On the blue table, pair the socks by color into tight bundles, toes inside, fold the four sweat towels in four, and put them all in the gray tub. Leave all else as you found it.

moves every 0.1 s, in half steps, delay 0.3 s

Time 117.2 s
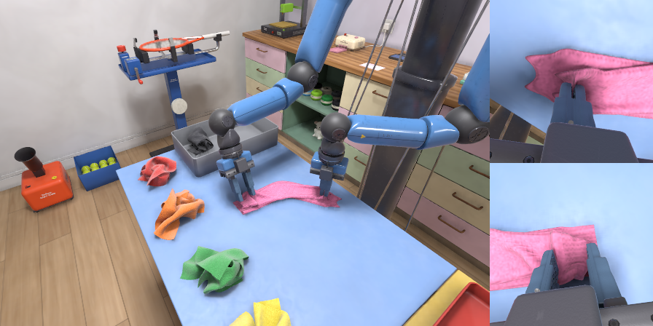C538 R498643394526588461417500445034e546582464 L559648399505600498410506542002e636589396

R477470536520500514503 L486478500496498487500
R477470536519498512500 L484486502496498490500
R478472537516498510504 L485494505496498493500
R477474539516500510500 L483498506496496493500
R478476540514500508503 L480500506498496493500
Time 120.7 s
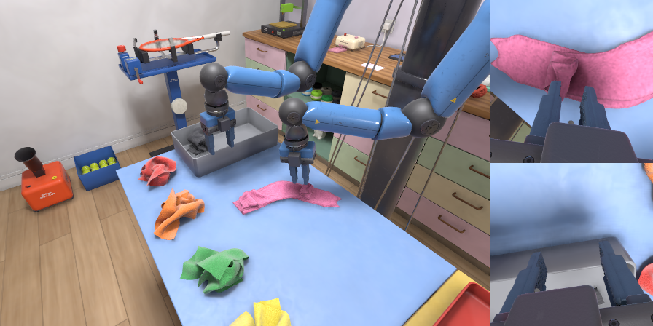C538 R479624426500600500417500444060e546582467 L542641404513599495408514538027e616587398

L553502479503500508500
L541506484
L531520488
L524534490
L520536491
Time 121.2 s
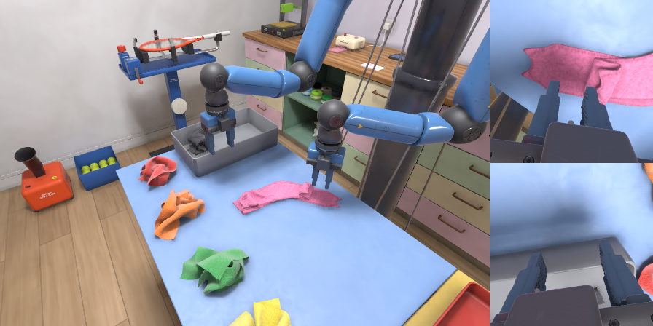C538 R479624426500600500417500444060e546582467 L557641398500600500408500539027e638589396

L517532494
L510518496
hold
L500500500
hold
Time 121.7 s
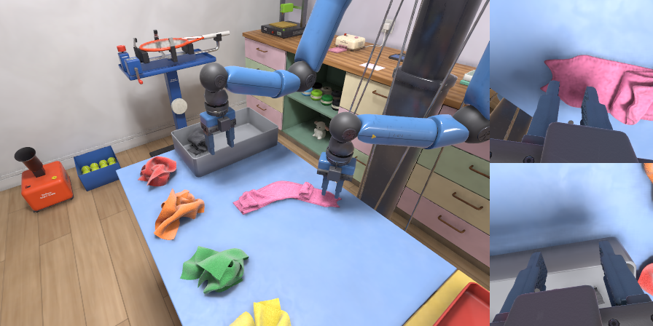C538 R479624426500600500417500444060e546582467 L563649396501600499408501539027e643589396

L500502500
L500508500
L501514501
L500512500
L500506500
L500504500
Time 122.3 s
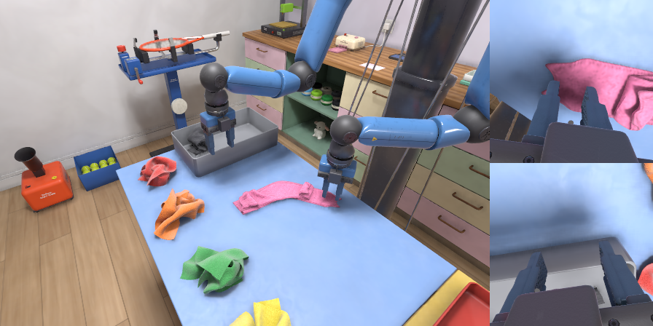C538 R479624426500600500417500444060e546582467 L563651396501600499408501539027e643589396

L500504500
hold
hold
L500502500
hold
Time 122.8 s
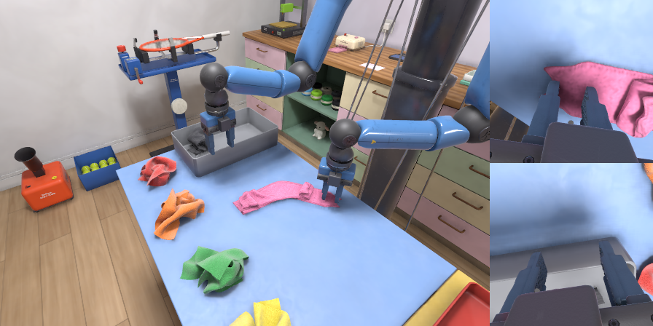C538 R479624426500600500417500444060e546582467 L563653396501600499408501539027e643589396

L500502500
L500504500
hold
L500504500500500500496
hold
L499502501500500500496
hold
L500504500
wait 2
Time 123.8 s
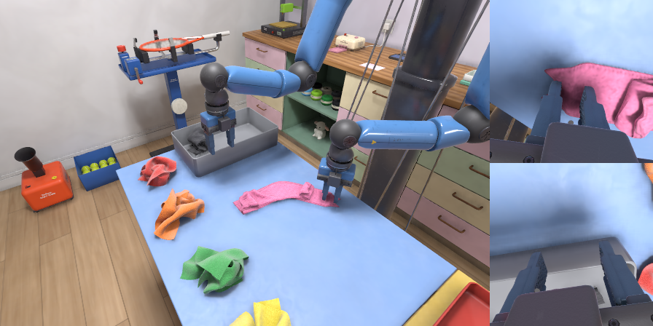C538 R479624426500600500417500444060e546582467 L563653396500600499408500539023e643589396

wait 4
L501502501
hold
L500504500
hold
hold
hold
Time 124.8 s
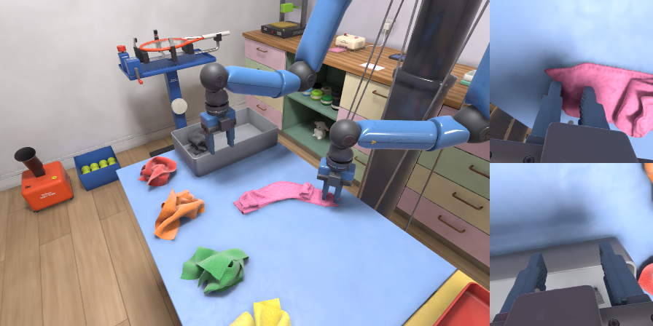C538 R479624426500600500417500444060e546582467 L563653396500600499408500539023e643589396

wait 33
L500502500501500499495
hold
L500504500
hold
hold
hold
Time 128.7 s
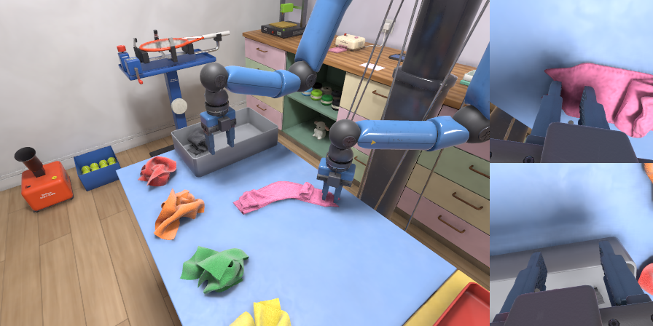C538 R479624426500600500417500444060e546582467 L563653396500600500408500539018e642589396

L500504500499500499496
hold
hold
hold
hold
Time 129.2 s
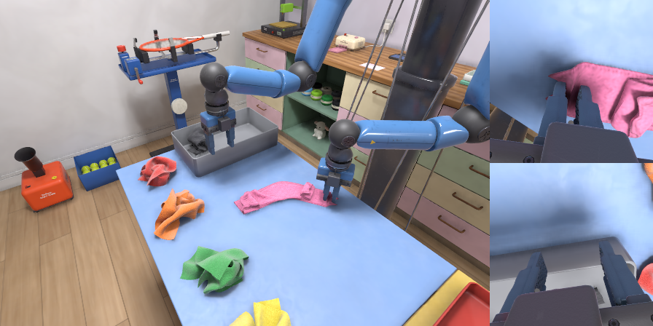C538 R479624426500600500417500444060e546582467 L563653396500600499408501539014e642589396

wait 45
L500506500500500500496
L499504501
L499504501500500500496
L500504500500500500505
hold
hold
L500504500501500499497
hold
L500506500499500499495
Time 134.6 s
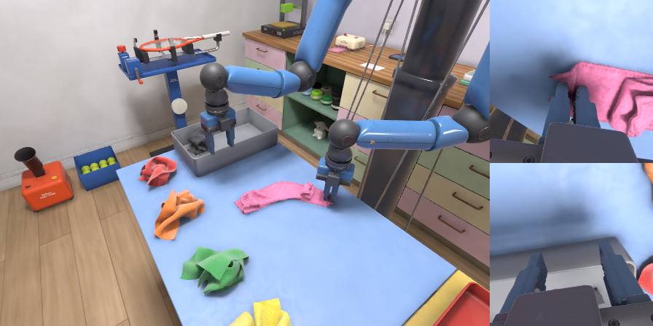C538 R479624426500600500417500444060e546582467 L562653396500600500408500539003e642589396

L500504500
L500504500500500500500
hold
hold
hold
hold
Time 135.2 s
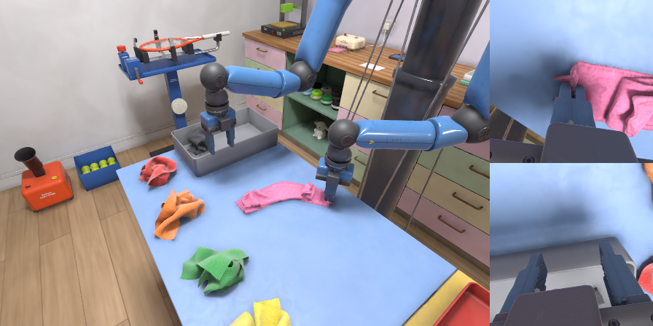C538 R479624426500600500417500444060e546582467 L562653396500600500408500539002e642589396

L499492501500500497500
L494484503498500493500
L492476503497500492500
L492470503496500490500
L489468506494500489500
L485468507494500486500
L478470509494500483500
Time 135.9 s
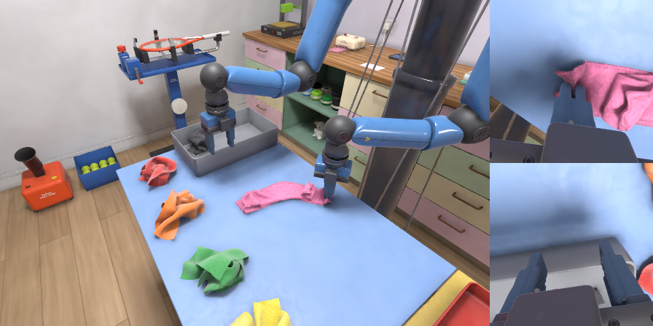C538 R479624426500600500417500444060e546582467 L561648397506600498408507539002e637589396

L473472510494500483500
L469482512496500487500
L468492513497500492500
L466496515497500494500
L465500513497500494500
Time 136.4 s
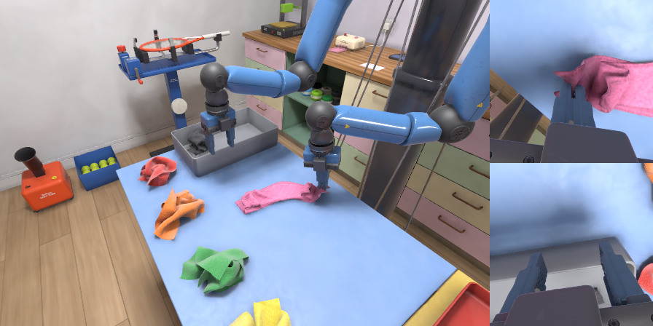C538 R479624426500600500417500444060e546582467 L554640399520598492410521539002e622588397

L465508511497500494500
L466516512496500493500
L473520510496500490500
L479522507496500487500
L486522506494500489500
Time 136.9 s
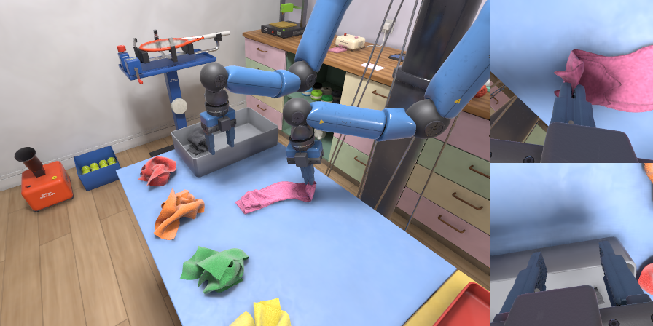C538 R479624426500600500417500444060e546582467 L545642403526596489412528538002e609585399

L490518504497500492500
L496508501499500496500
hold
L503500500
hold
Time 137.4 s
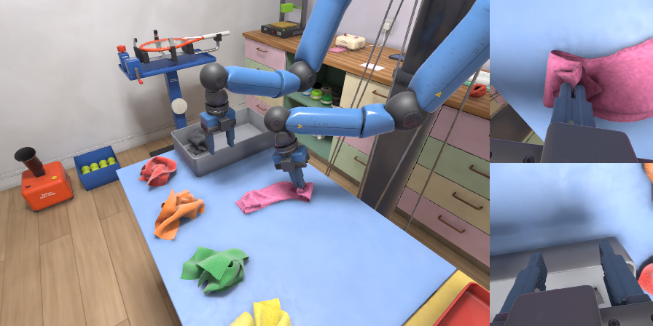C538 R479624426500600500417500444060e546582467 L541647404534593486415537537002e599581401

L500500500
hold
hold
L499504501
L497508503500500500510
L496506501499500499505
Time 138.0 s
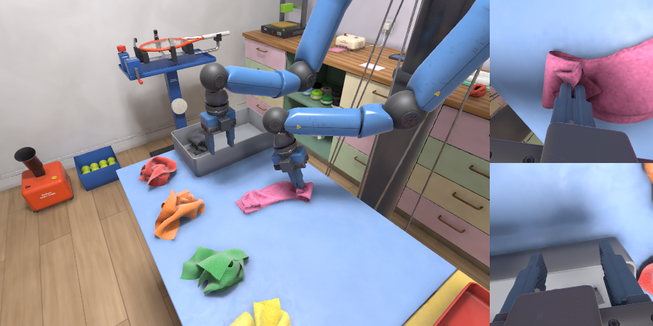C538 R479624426500600500417500444060e546582467 L541647404534593485415537537002e599581401

L496504501499500499512
L496502501
L496500501500500500508
hold
L496498501
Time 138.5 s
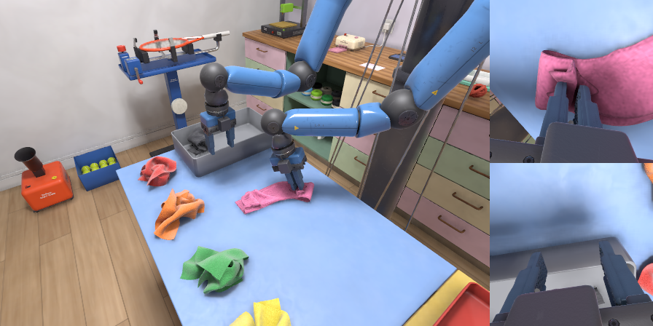C538 R479624426500600500417500444060e546582467 L540649405535592485415538536012e597580402

L493498504
L489492506501500501504
L486476506504500510500
L487460504507500518504
L497464503510498524500
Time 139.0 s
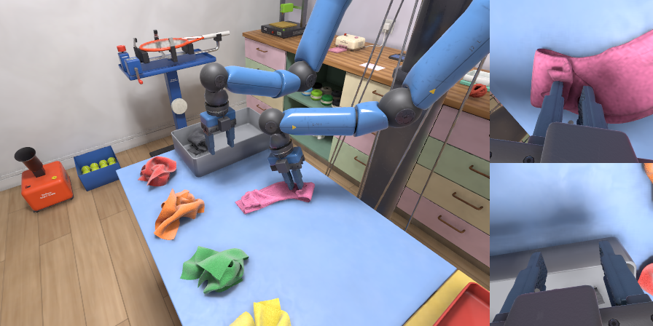C538 R479624426500600500417500444060e546582467 L538648405535593485415538536024e595580402

L504476499512498528505
L511486494513498529500
L518492493513498529504
L522494491512496528500
L522496491510496527504
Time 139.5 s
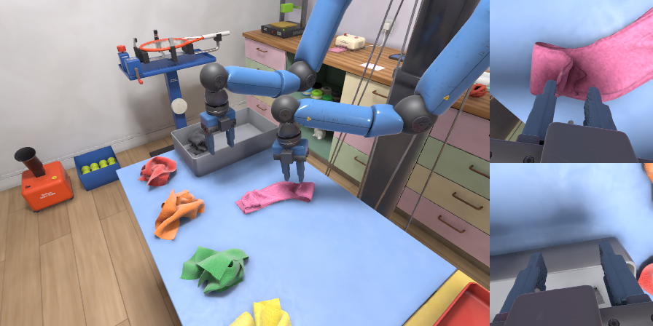C538 R479624426500600500417500444060e546582467 L537640406512599495408513538033e609585399

L521498493510498527500
L520500491510498527504
L518506493510496527500
L517510494509494528503
L517512494509496528500
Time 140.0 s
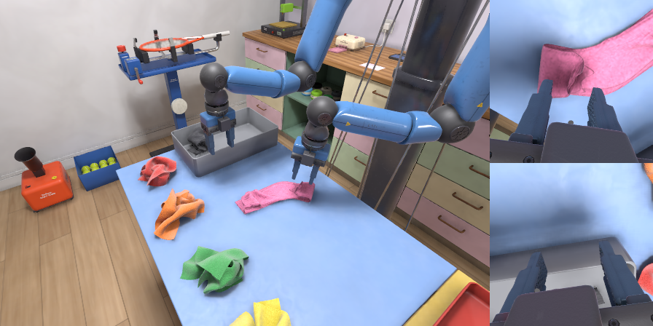C538 R479624426500600500417500444060e546582467 L543639403485599506408484535045e631589396

L514512494509496525504
L513512496507496521500
L511510497506496517500
L506506497
L501502499500500503500
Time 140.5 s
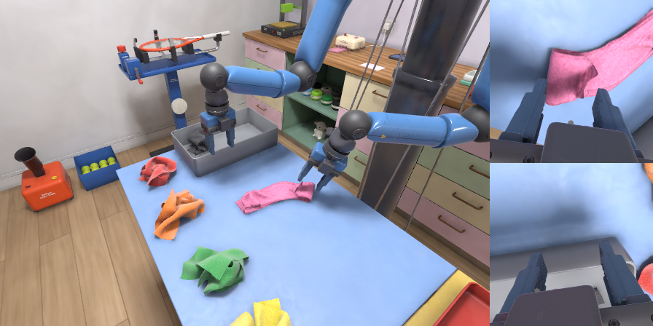C538 R479624426500600500417500444060e546582467 L548642401460591513414458528052e650588396

hold
hold
L494502503500502500508
L490506504501504501514
L489512503
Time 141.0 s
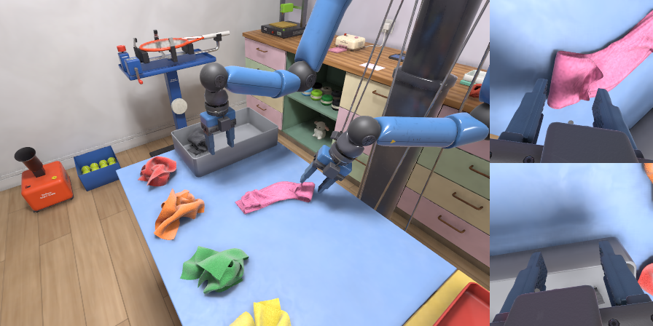C538 R479624426500600500417500444060e546582467 L548643401457589514415455528052e653588397

L490514502
L494516503
L496518501500500500494
L497516500
L497510500500500500485
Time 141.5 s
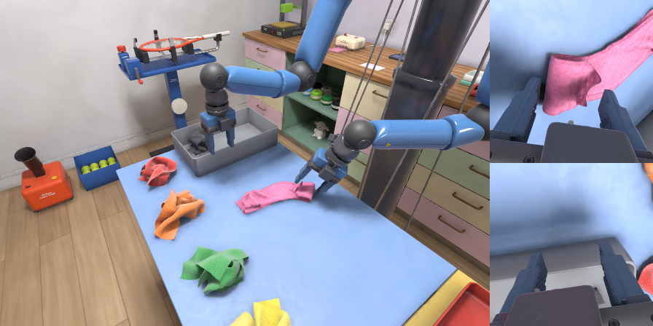C538 R479624426500600500417500444060e546582467 L545647402457589515416454529066e650588396

L499506501
L499504501500500500491
L499504501
L499504501500500500491
L499502501
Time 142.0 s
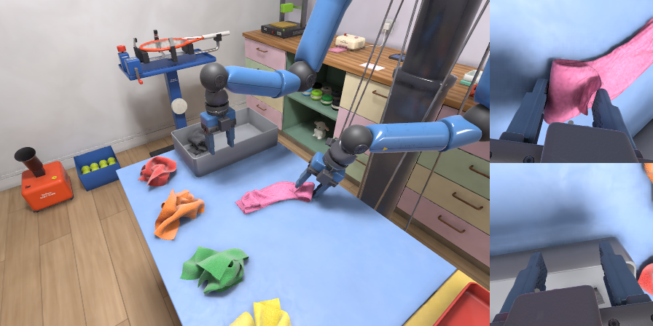C538 R479624426500600500417500444060e546582467 L545649402457589515416454529042e649588396

L497504500500500500490
L497504500
L499504501500500500490
L497506503
hold
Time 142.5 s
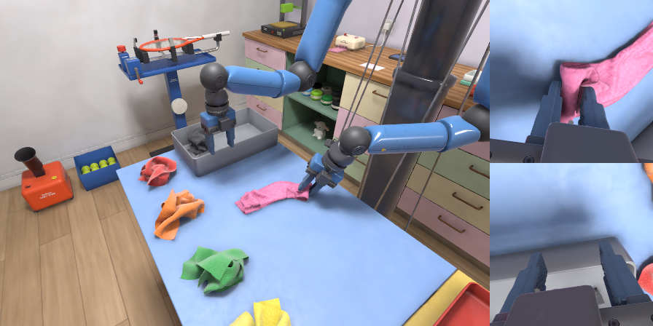C538 R479624426500600500417500444060e546582467 L544650402457589515416454529016e648588396

hold
L500502500500500500495
hold
L500504500
L499504501500500500497
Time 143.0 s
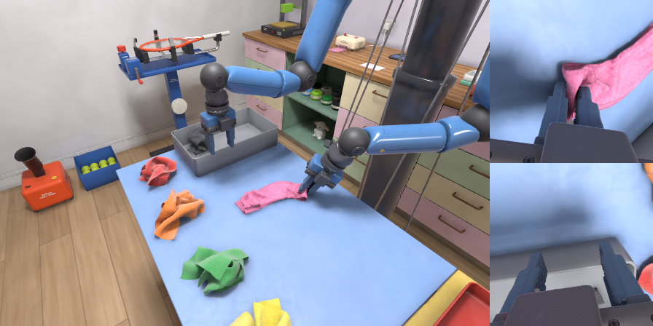C538 R479624426500600500417500444060e546582467 L543651403457589515416454529009e648588396

hold
hold
hold
L500502500
hold
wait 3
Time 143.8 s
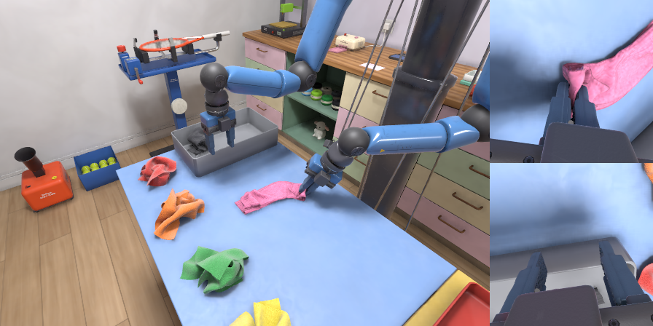C538 R479624426500600500417500444060e546582467 L543651403456589515416454529008e648588396

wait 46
L500498500497500492500
L500494500495500485500
L497490500494498480500
L497488500492496476500
L499486501491496475500
L500488500491496475500
L499490501492496476500
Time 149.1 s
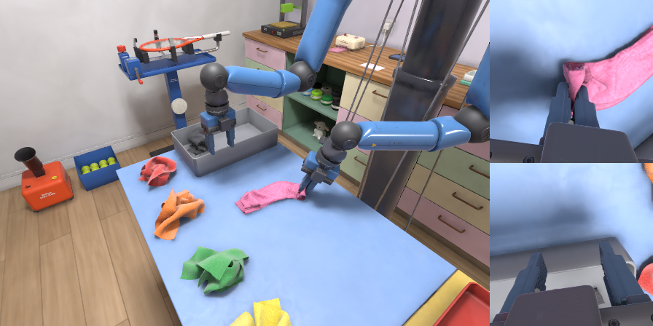C538 R479624426500600500417500444060e546582467 L543648403472595509409470529008e641589396

L496490501494496475500
L494490500492496473500
L493492502491494472500
L492494503492494470500
L492494503494494472500
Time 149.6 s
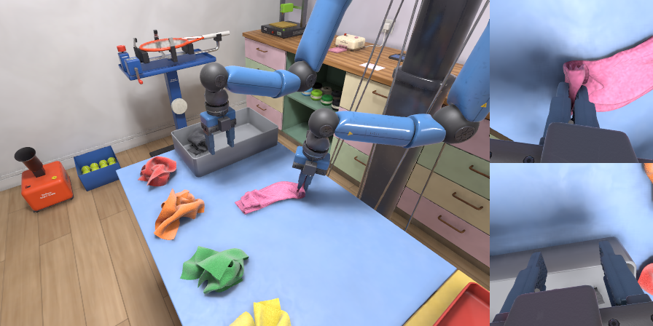C538 R479624426500600500417500444060e546582467 L542646403493600502404492527008e626589396

L489498503494494472500
L486500503494494472500
L482502505492492473500
L480506506494490475500
L480508506495490476500
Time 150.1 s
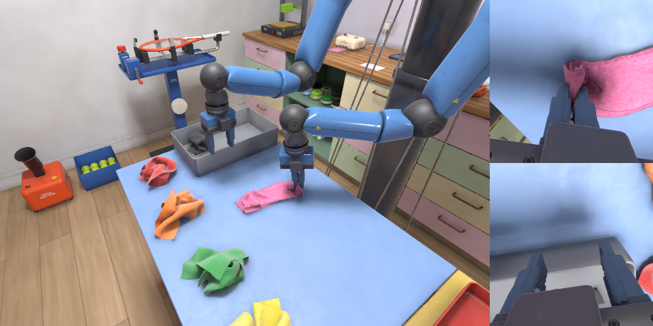C538 R479624426500600500417500444060e546582467 L539645404520598496404521521008e607584399

L482510505498492479500
L483512503497492483500
L487510502498494487500
L494506503498496493500
L499502501
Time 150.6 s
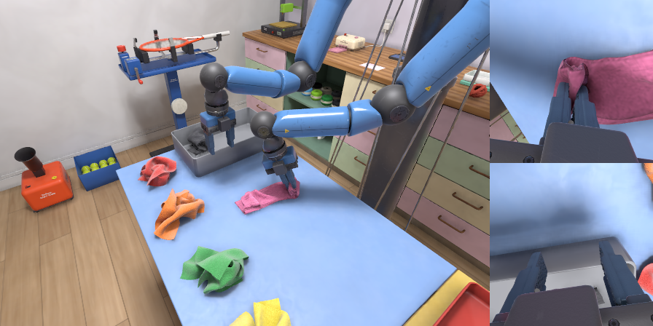C538 R479624426500600500417500444060e546582467 L533648405543590495410543511007e587575401

hold
hold
hold
L497500500501500501500
L496498501501500501508
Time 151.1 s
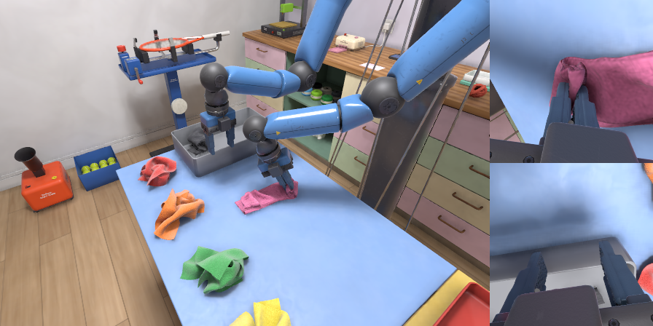C538 R479624426500600500417500444060e546582467 L533649405544590495411545510007e583572401

L496498501
L496498501500500500517
L496498501
L496498501
L493498502501498501500
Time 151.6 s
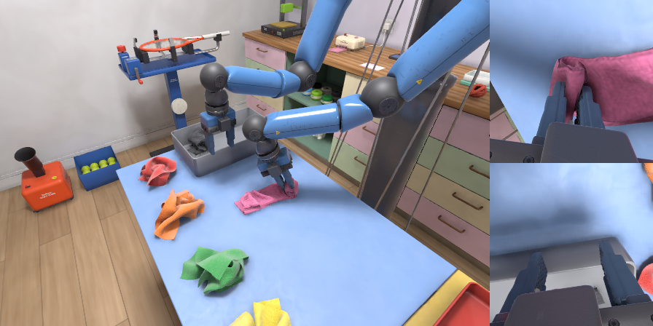C538 R479624426500600500417500444060e546582467 L532648406544590495411544510025e582572401

L490496502501498504504
L486490503502498507500
L483484506500496511500
L480474506500494520500
L483464506503494528505
